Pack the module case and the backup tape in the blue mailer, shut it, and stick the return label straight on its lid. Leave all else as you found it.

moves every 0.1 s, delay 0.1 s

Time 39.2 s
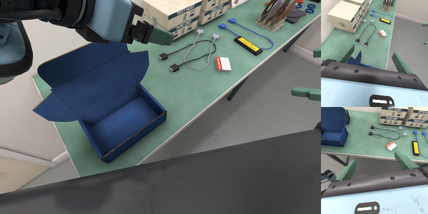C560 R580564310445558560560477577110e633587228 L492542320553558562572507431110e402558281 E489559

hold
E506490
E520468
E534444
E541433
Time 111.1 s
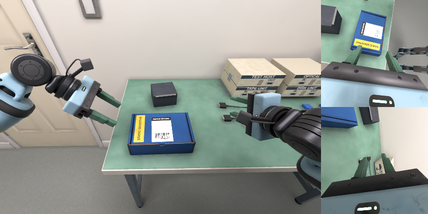C542 R555579336481547586490412546041e618598254 L465581329571571505504503400070e379573273 E499542

hold
hold
hold
hold
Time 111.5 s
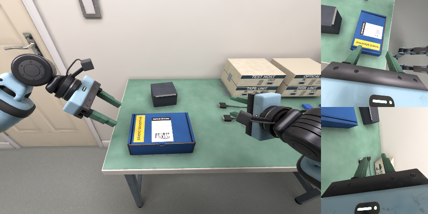C542 R555579336481547586490412546041e618598254 L465582329571571505504503400070e380573273 E499542

hold
hold
hold
hold
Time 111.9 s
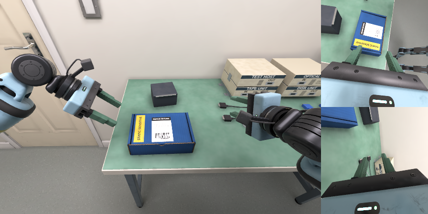C542 R555579336481547586490412546041e618598254 L465582329571571505504503400070e380573273 E499542

done
